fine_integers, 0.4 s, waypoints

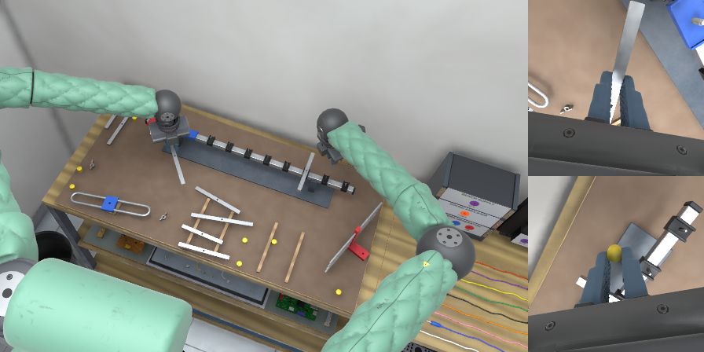R 932 -43 156, 17 -12 -98, -56 -83 0, 15. L 696 405 151, 0 0 -100, 76 -65 0, 11. Camera 48 -202 1455, 47 20 -86, 50 -86 7
93239,-4262,15571,29274,-8954,3075,1477,69639,40459,15145,-28550,-13093,39,1093

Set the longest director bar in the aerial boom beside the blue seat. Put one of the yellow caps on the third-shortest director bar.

87446,919,16371,28302,-11374,2998,0,75612,38133,17145,-30270,-8446,5,0
